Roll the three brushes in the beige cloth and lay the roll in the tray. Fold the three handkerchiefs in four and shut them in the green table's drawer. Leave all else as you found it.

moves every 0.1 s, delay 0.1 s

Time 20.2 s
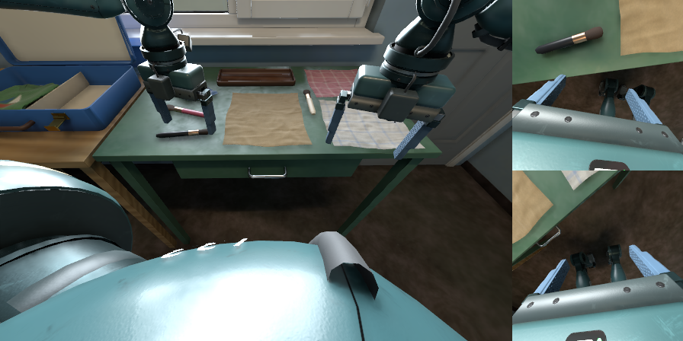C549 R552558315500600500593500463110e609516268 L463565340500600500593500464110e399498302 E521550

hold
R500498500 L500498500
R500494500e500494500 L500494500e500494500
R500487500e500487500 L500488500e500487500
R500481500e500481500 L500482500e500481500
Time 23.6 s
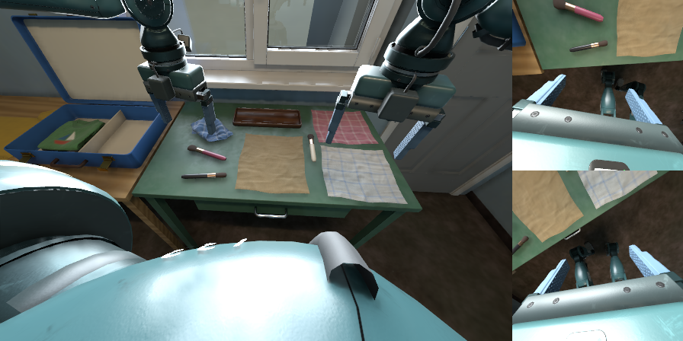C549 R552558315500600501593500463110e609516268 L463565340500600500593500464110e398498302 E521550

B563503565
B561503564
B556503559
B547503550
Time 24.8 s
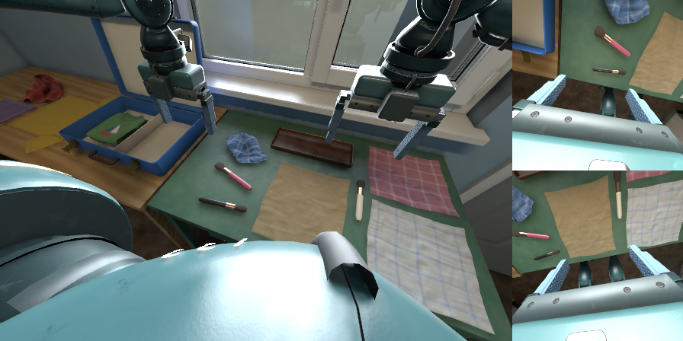C549 R552558315500600500593500463110e609516268 L463566340500600500593500464110e399498302 E521550

hold
E496500
E477500
E449500
E426500
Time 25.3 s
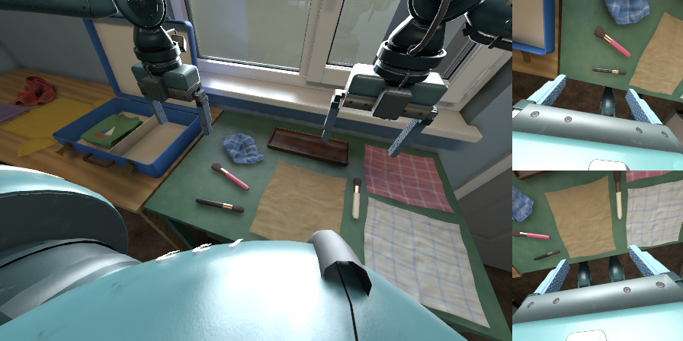C549 R545558319500600500596500471110e606516276 L455566337500600500596500471110e394498294 E516550

E423500
E443500
hold
hold
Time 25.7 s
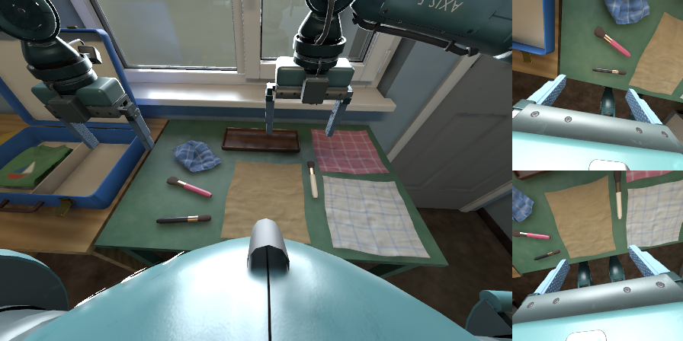C549 R521558327500600500600500497110e590516303 L429565321500600500600500497110e381498264 E501550

hold
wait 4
L499500500
L496500499
L491500499500499500500
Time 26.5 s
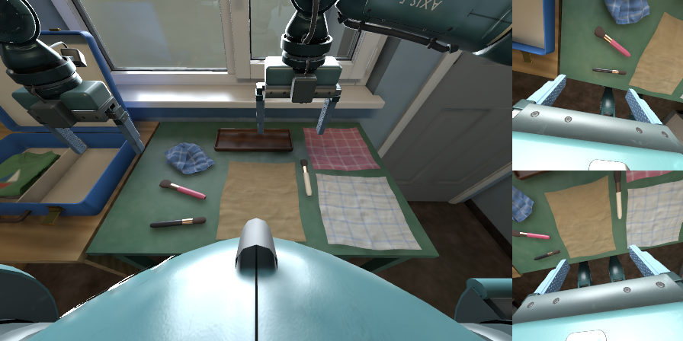C549 R519558328500600500600500498110e589516304 L427566320500600500600500499110e380499262 E500550

L486501498e496502491
L482502496499498500500e494503488
L478503494499498500500e492506486
L474504492498498499500e490509483
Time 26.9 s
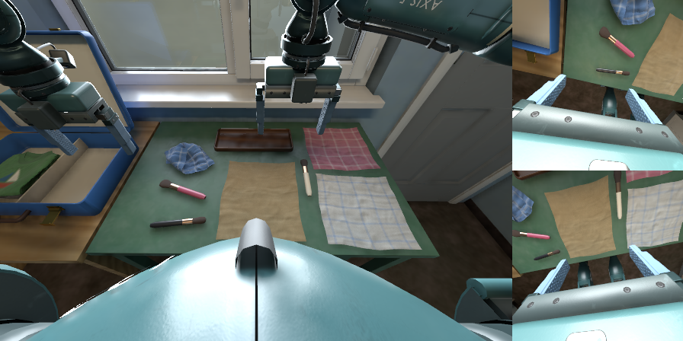C549 R519558328500600500600500498110e589516304 L421566318500600499600500501110e377501257 E500550

L472506491498498498500e490511481
L472509489498498498500e489514480
L472512486497499497500e489517480
L474515484496500496500e489520481
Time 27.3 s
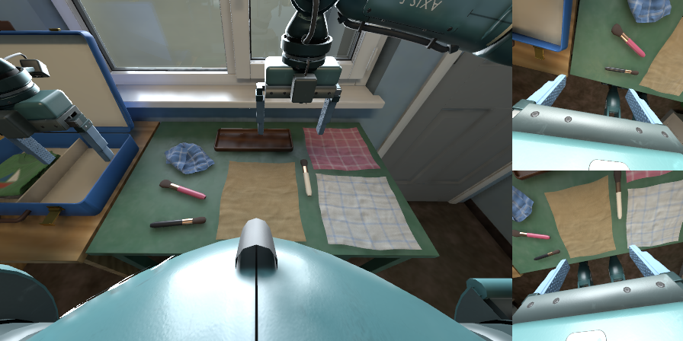C549 R519558328500600500600500498110e589516304 L409569314503600497600497503110e372507249 E500550

L477519483496502495500e489524482
L482522483496503494500e489528483
L487525483495505492500e491530488
L493528484494507491500e492531491
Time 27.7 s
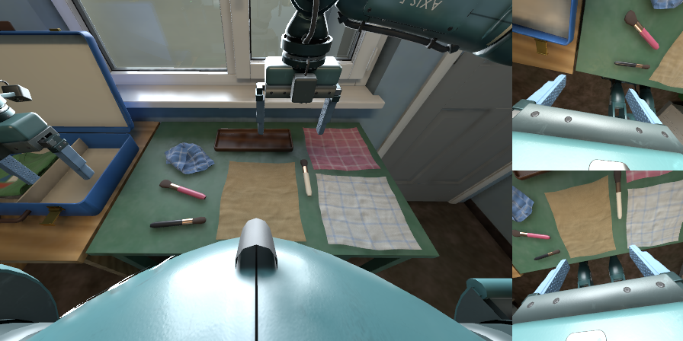C549 R519558328500600500600500498110e589516304 L401578308512599491599488500110e368518242 E500550

L499530485494509491500e494534498
L506531488495512491500e495535502
L511532493497516490500e496537507
L516533501500522490500e499540512
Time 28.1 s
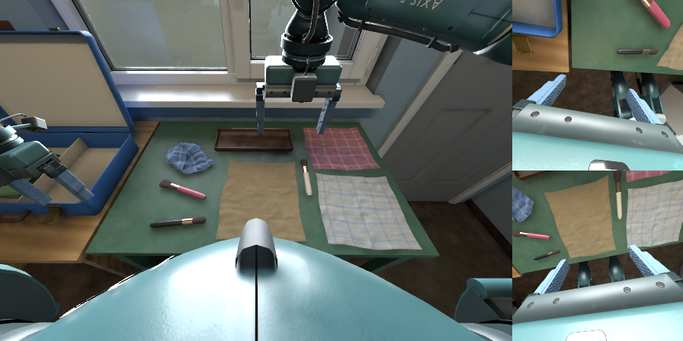C549 R519558328500600500600500498110e589516304 L401590302523595480596474487110e366533242 E500550

L521533512505528491500e501540521
L526531522510533492500e505536527
L531528530513537493500e509534535
L533525532514539495500e512529538
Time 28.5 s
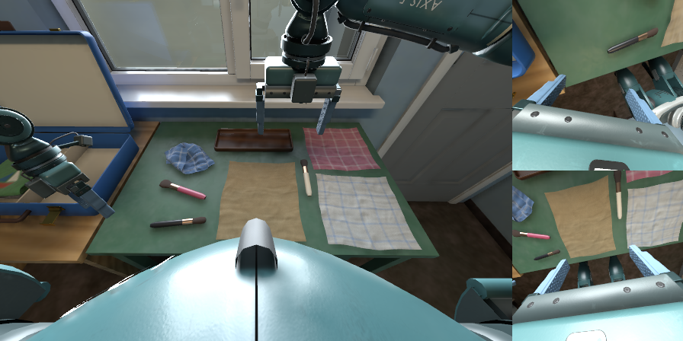C549 R519558328500600500600500498110e589516304 L411603308526594478577466446110e368548253 E500550

L533519532514538498500e514521538
L533514531513538500500e516515539
L532510530513536501500e517508538
L529506529512534502500e516503534
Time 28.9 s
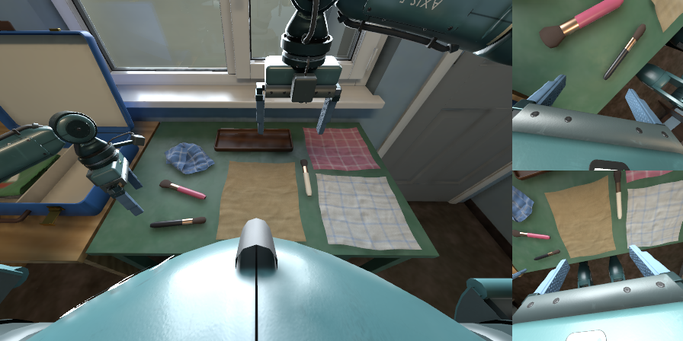C549 R519558328500600501600500498110e589516304 L426611321518597483534478409110e375555269 E500550

L526503526511532503500e516500531
L523501524509529505500e516497529
L520499521508525505500e515494526
L516497518507521505500e512494520
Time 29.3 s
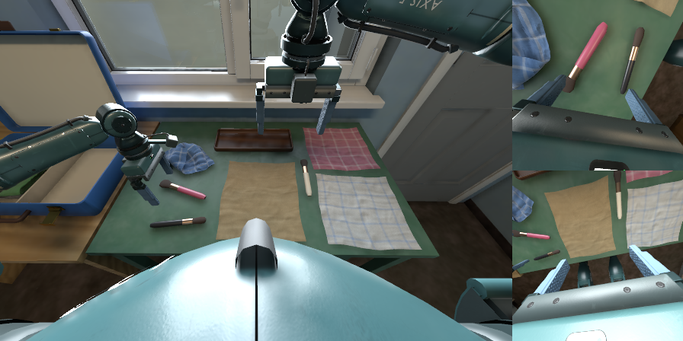C549 R519558328500600500600500498110e589516304 L437612332507599492491493401110e382554282 E500550

L512498514506517504500e510496515
L509498510504513503500e508497511
L506498507503508502500e506498508
L503499503501504501500e503496505
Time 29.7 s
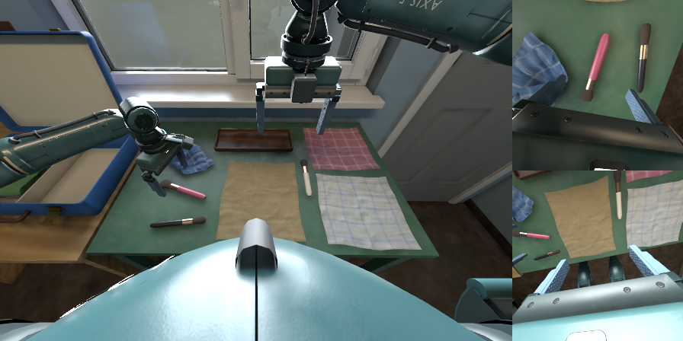C549 R519558328500600500600500498110e589516304 L442611337501600499468499405110e385553287 E500550

L501500501
L500500500500500500500
hold
hold
hold
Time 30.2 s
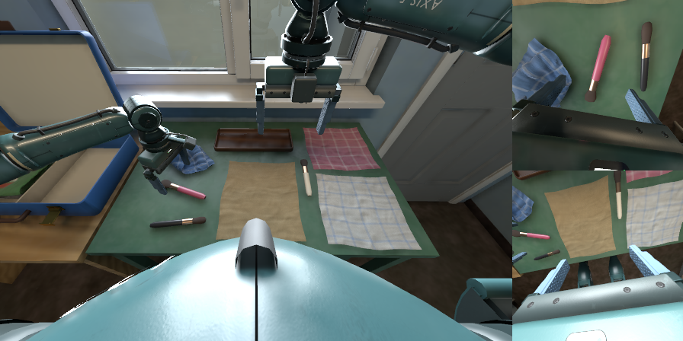C549 R519558328500600500600500498110e589516304 L442610338500600500466500406110e385552288 E500550

R503506502500500500460 L500500500500500500460
R506514505500500500460 L500501500500500500460
R511526510500501500460 L500503500500500500460
R515535513500501500460 L500505500500500500460
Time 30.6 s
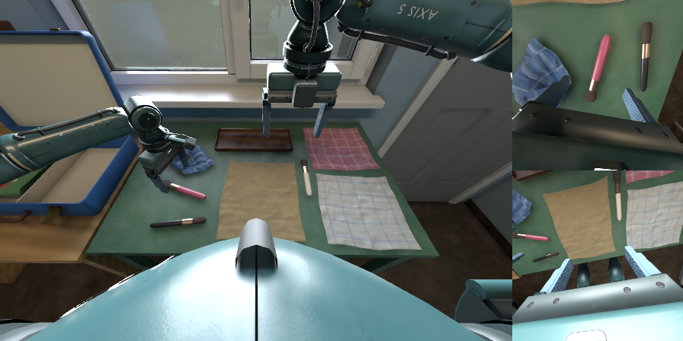C549 R522564330500600500600500498086e591519304 L442611338500600500466500406089e385552287 E500550

R518540515500501500460 L500506500500500500461
R520543516500501500465 L500506500
R519543516 L500505500
R519543516500501500500 L500505500
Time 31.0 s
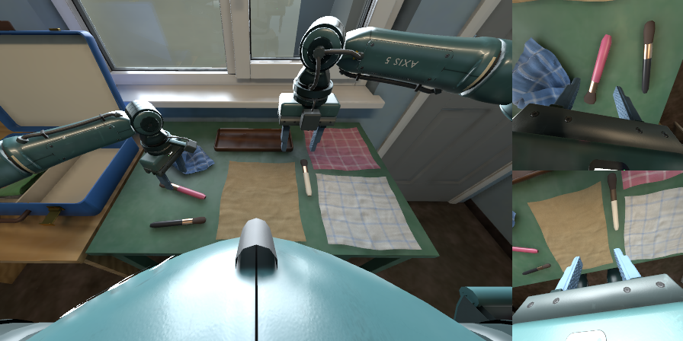C549 R530582336500600500600500497050e597528303 L442613338500600500466500406053e385553287 E500550

R519543517e508518497 L500506500
R519543517500501500500e507518497 L500506500
R519543516e507517497 L500505500
R519543516500501500500 L500505500
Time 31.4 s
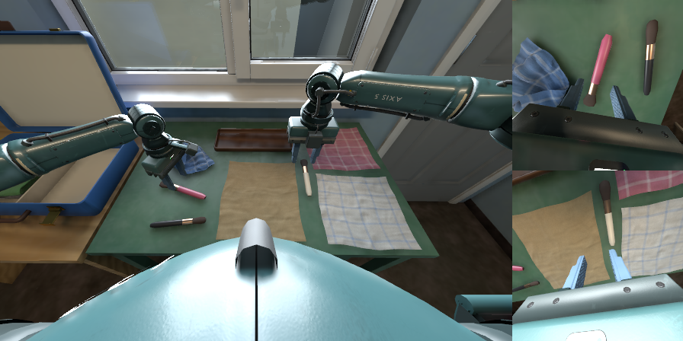C549 R538600343500600500600500495042e600537302 L442616338500600500466500406050e386554287 E500550

R519542516 L500506500
R517538515500501500500 L500505501
R513529511 L500504500
R508519507
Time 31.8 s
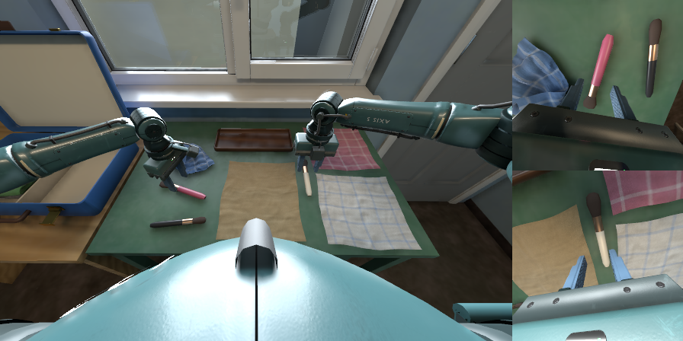C549 R545616349500600499600500494042e600544301 L442618338500600500466500406050e386555287 E500550

R503509503
L499500500
R500499501
hold
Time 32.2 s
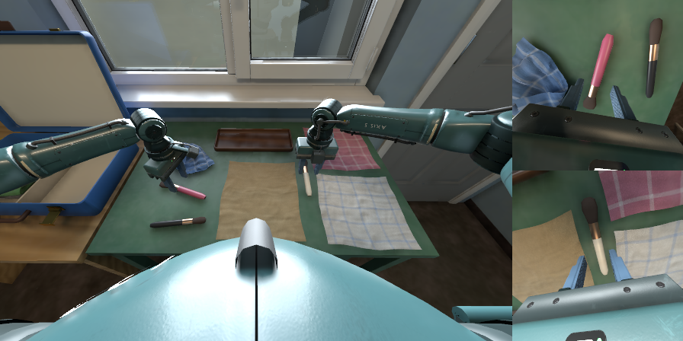C549 R546618350500600499600500494042e600545301 L442618338500600500466500406050e386555287 E500550

R500500500 L500501500
R500504500 L501505500
R500510501 L501510500
R501517502 L502518500
R501523502 L502523500
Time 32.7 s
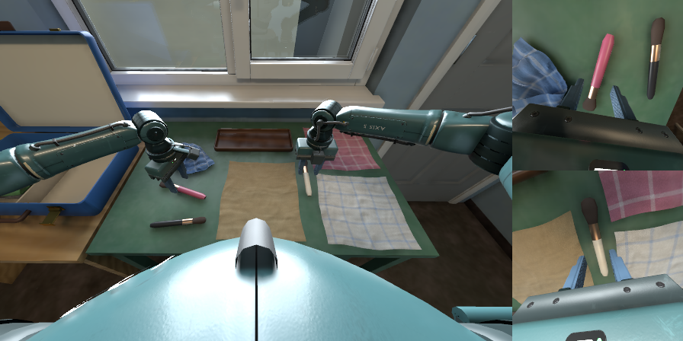C549 R546621350500600500600500494042e599547302 L442621338500600500466500406050e387557287 E500550

R501521502 L501521500
R500514501 L501514500
R500506500 L501507500501500501500
hold
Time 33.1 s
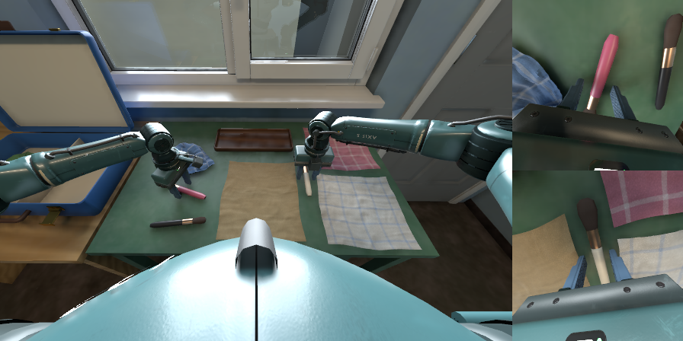C549 R547628351500600499600500494042e598550302 L443628338500600500466500406050e388559288 E500550

L500499500500500500500
hold
hold
R500500500500500500494 L500500500500500500494
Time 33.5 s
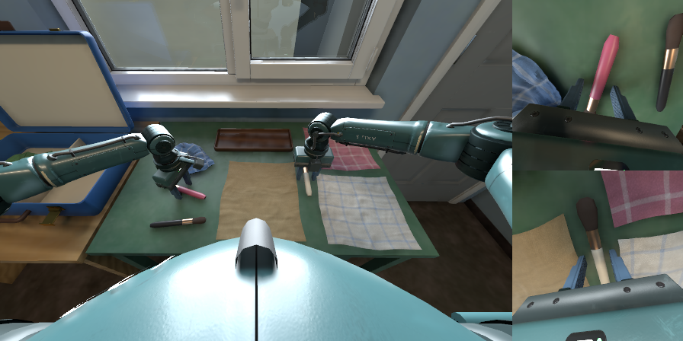C549 R547628351500600499600500494042e598550302 L443628338500600500466500406050e388559288 E500550

hold
R500500500500500500494 L500500500500500500494
R500500500500500500494
L500500500500500500494
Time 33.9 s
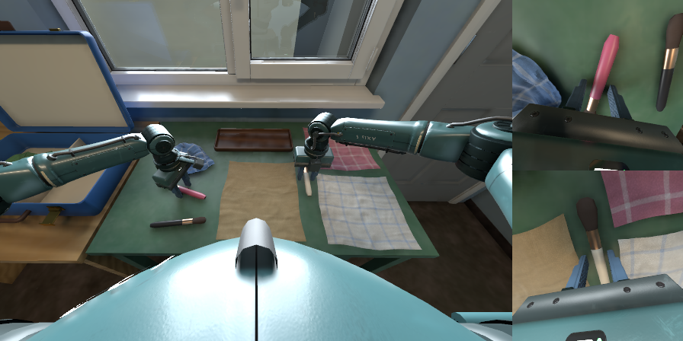C549 R547628351500600499600500494031e598550302 L443628338500600500466500406039e388559288 E500550

R500500500500500500494
L500500500500500500494
R500500500500500500494
L500500500500500500494
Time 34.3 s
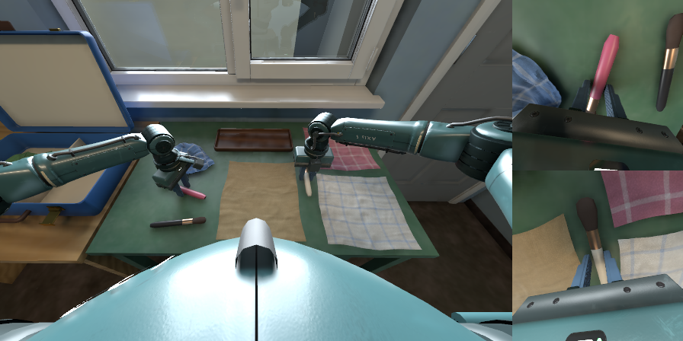C549 R547628351500600499600500494020e598550302 L443628338500600500466500406027e388559288 E500550

R500500500500500500494
L500500500500500500494
R500500500500500500494
L500500500500500500494
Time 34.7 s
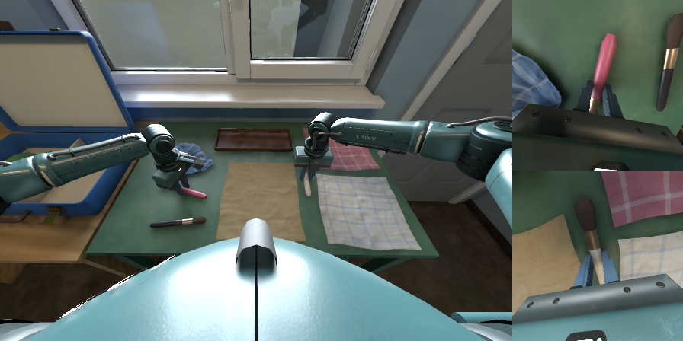C549 R547628351500600499600500494018e598550302 L443628338500600500466500406020e388559288 E500550

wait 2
R500494500500501500500 L502493500500499500500
R501487499 L505486501
R504478497500503500500 L515478505500497500500
R507474495500506500500 L526475508500495500500
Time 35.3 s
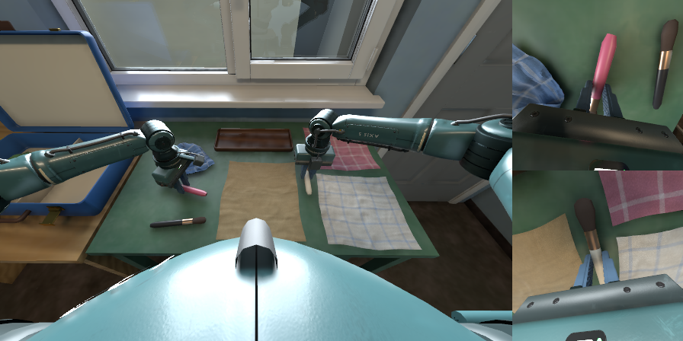C549 R547623350500600500600500492018e599547301 L446623339500600500468500405020e389558289 E500550

R509478494500508500500 L538480510500493500500
R509485495500509500500 L547489510500493500500
R509491495500510500500 L551495511500493500500
R509493496500511500500 L551497510500493500500
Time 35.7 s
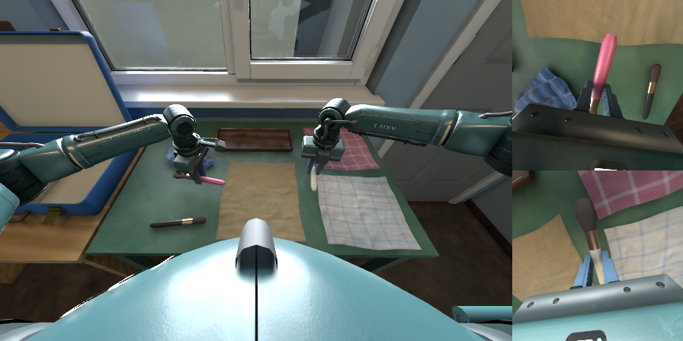C549 R551616348500600500598500479018e604544298 L464617342500600500478500402020e401559299 E500550

R508495495500511500500 L550498510500493500500
R507496495500512500500 L550499510501493500500e543501521
R505496495500513500500 L551502510501493500500e544500518
R504496494499515500500 L550505509501493500500
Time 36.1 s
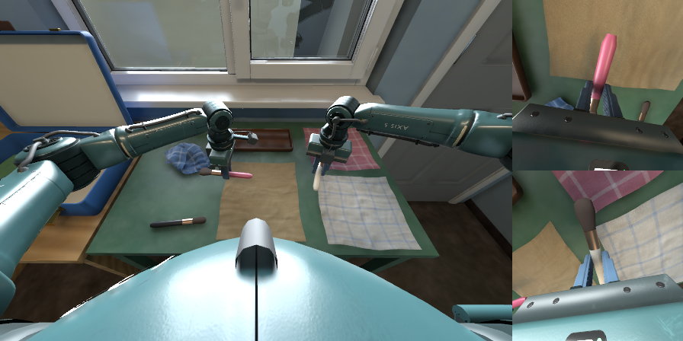C549 R554614346500600500593500462018e607543296 L486617346500600500488500401020e420560308 E500550

R503497494499515500500 L548509508501493500500
R502498494500515500500 L544512508501494500500
R501499495500512500500 L533511506500496500500
R501499497500508500500 L521507503500497500500
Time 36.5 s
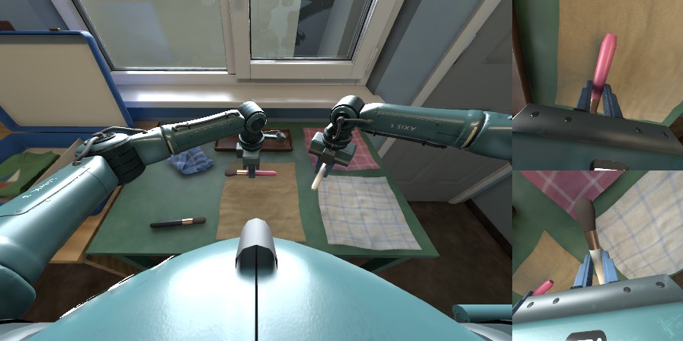C549 R555613343500600500583500444018e609543294 L504621349500600500497500400020e438562311 E500550

L509503502
L503501501
hold
hold
L501502500
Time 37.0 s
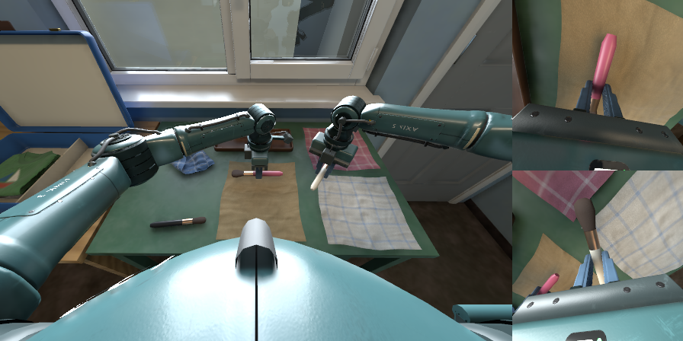C549 R555613343500600500581500441018e609543294 L506622349500600500498500400020e441563311 E500550

L502505500
L504510500
L505512500
L504510500
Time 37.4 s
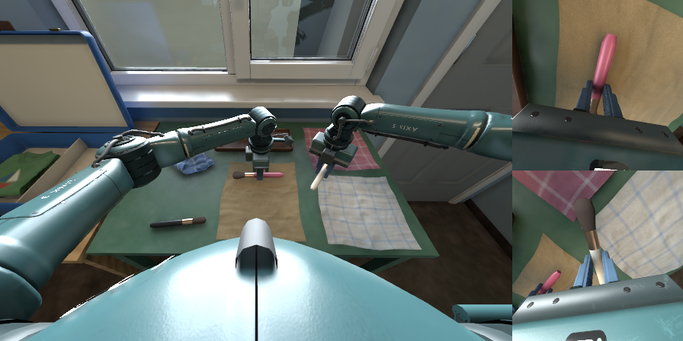C549 R555613343500600500581500441018e609543294 L508626349500600500498500400020e443564311 E500550

L502507500
hold
hold
L500500500
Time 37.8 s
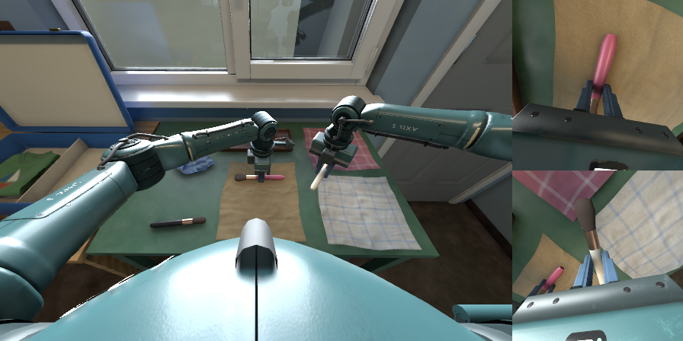C549 R555613343500600500581500441018e609543294 L508627349500600500498500400020e443565310 E500550

hold
L500500500500500500524
hold
hold
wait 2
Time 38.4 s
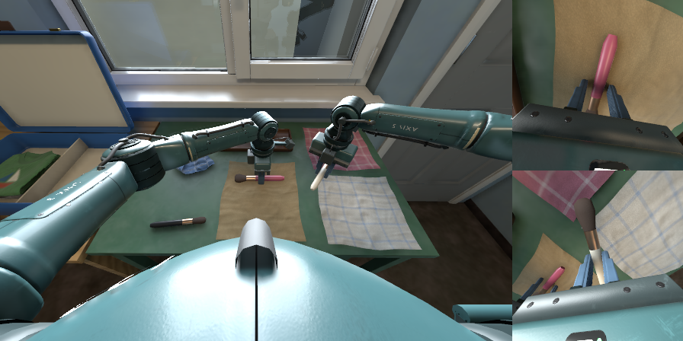C549 R555613343500600500581500441018e609543294 L508627349500600500498500400044e443565310 E500550

hold
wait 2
R500500499500503500500 L500494500
R499500499500505500500 L499486499
R498500499500509500500 L496478497
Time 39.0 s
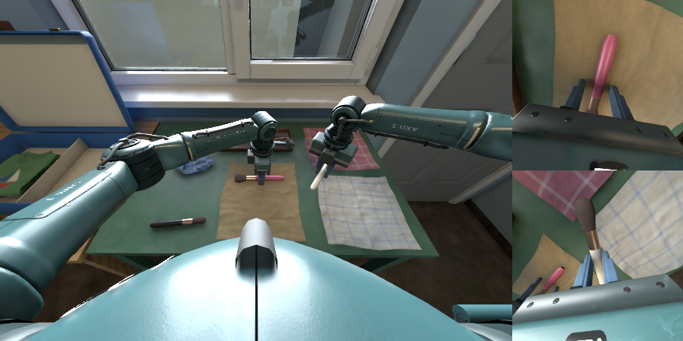C549 R555613343500600500579500439018e609543294 L508626349500600500498500400044e443564311 E500550

R495500498500513500500 L491475495
R492500497500515500500 L480479490e473491501
R488500498500515500500 L468486485500499500500e461494497
R486500498500513500500 L460492482
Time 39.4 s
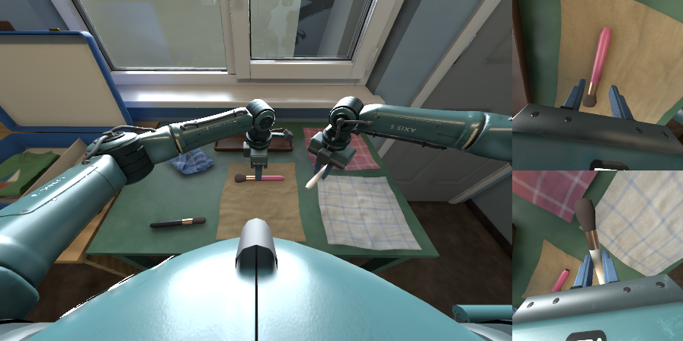C549 R552613342500600500567500426018e608543295 L502617346500600500498500400044e432561311 E500550

R485501499500511500500 L457494481499498500500
R485501498500510500500 L457496479499498500500
R484501499500510500500e490497508 L457497479499498500500
R481501499500510500500e488498509 L457498478
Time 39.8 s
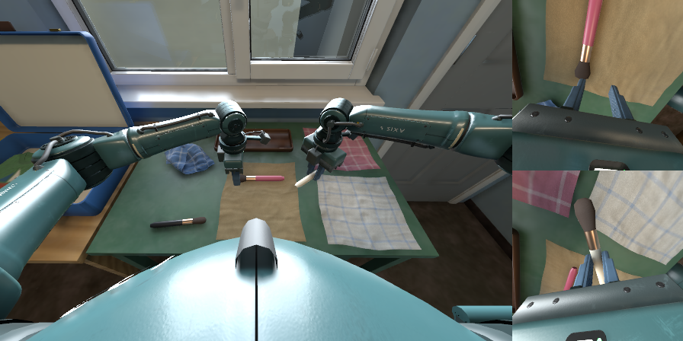C549 R546613342500600500554500416018e604544298 L484614338500600500501500400044e412561305 E500550

R480501499500511500500 L457498478499498500500
R476502498500514500500 L459500476
R472502498500516500500 L461501475500498500500
R467503498500516500500 L463503475500498501500
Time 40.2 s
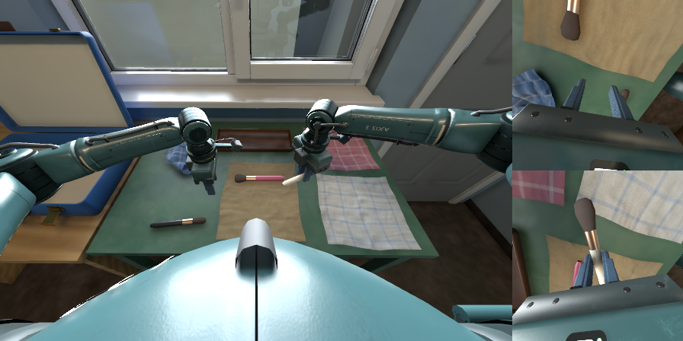C549 R537614341500600500537500407018e597545303 L466614329500600500503500400044e395560295 E500550

R464505498500516500500 L466504475
R461507498500517500500 L470506475499498500500
R459508498500517500500 L473508474
R457509498500516500500 L478511475500498500500
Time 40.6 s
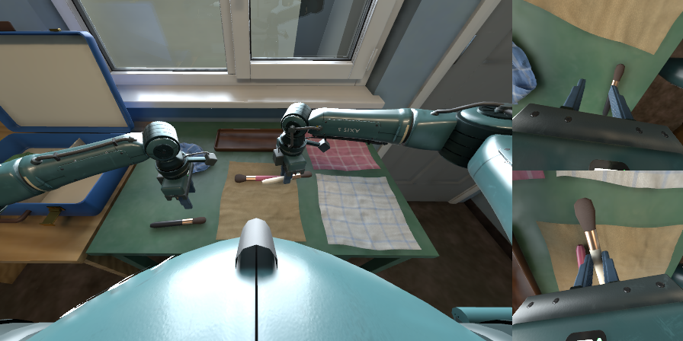C549 R521616341500600500514499401018e585548309 L452616319500600500506500400044e383558282 E500550

R459510498500514500500 L484513477
R469509499501510500500 L491512483499499500500
R481507499501506500500 L495508489499499500500
R491503500 L498504495
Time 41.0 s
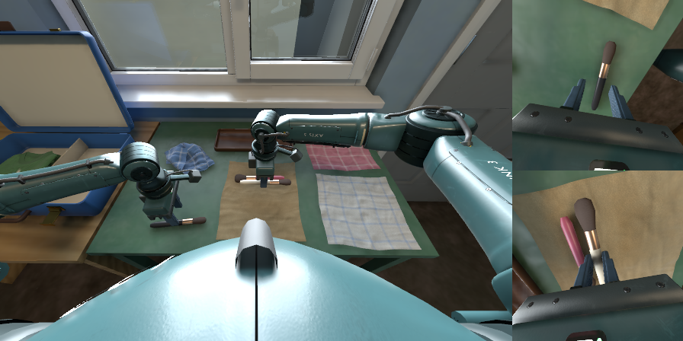C549 R506620340501600500496500400018e573551311 L446621310500600500508500400044e379558276 E500550

hold
hold
R501500500
hold
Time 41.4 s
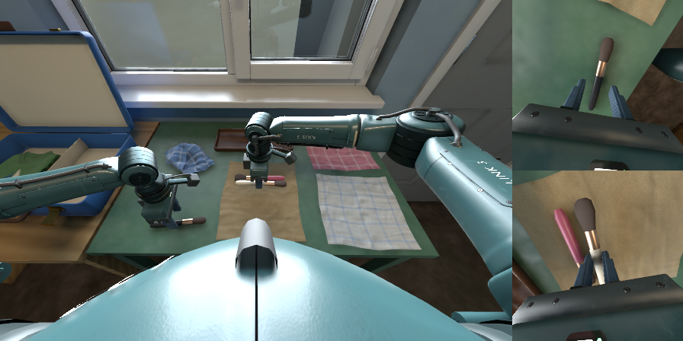C549 R505621340500600500495500400018e572551312 L446621310500600500508500400044e378558275 E500550

hold
R500503501 L501503500
R500506502 L501507500
R499512503500499500500 L501513500
R499515504500498500500 L500517501
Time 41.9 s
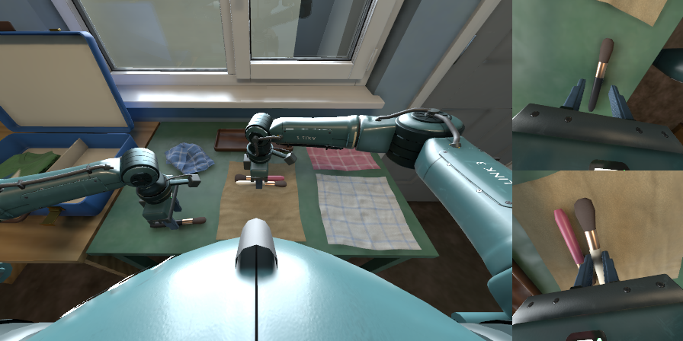C549 R505623341500600500495500400018e571552311 L446623310500600500509500400044e379559275 E500550

R499513504 L501515501
R500508503500499500500 L501509500
R500504501 L500504499
L500502500
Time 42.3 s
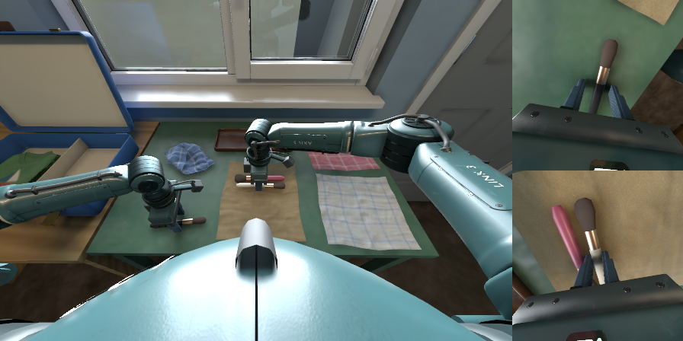C549 R505627342500600500497500400018e570554311 L446628310500600500508500400044e380561275 E500550

hold
hold
R500500500500500500510 L500499500500500501494
R500500500500500500507
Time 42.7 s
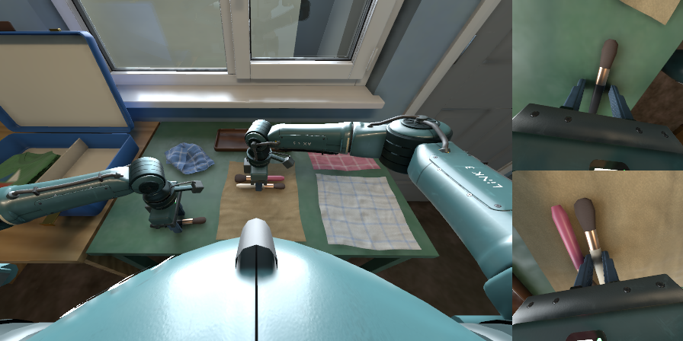C549 R505628342500600500497500400018e570554311 L446629310500600500509500400044e380561276 E500550

L500500500500500500494
hold
L500500500500500500494
hold
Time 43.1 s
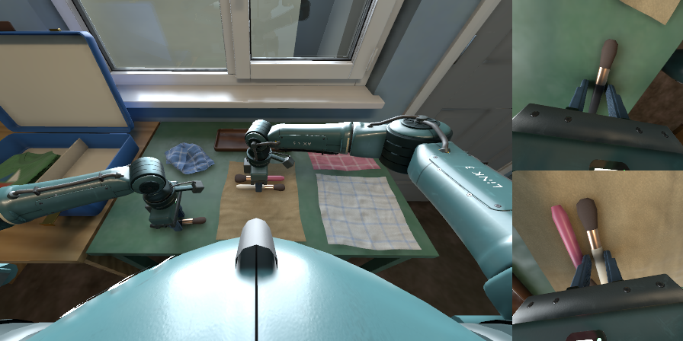C549 R505628342500600500497500400025e570554311 L446629310500600500509500400030e380561276 E500550

L500500500501500500494
hold
L500500500500500500494
L500500500
